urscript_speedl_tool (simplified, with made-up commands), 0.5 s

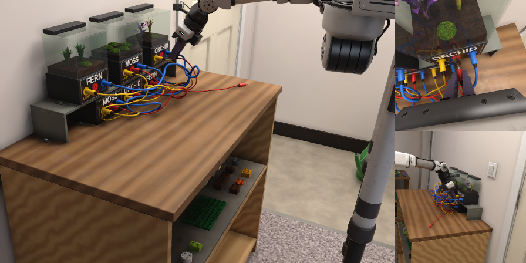R -59 399 1396, -46 86 22, 43 0 90, 12. Camera 525, 2 44 90, 100 -5 0

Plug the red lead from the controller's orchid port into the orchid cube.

speedl(in_tool([0.035, -0.001, 0.020, -0.01, 0.00, -0.01]), a=5)
rq_move(255)
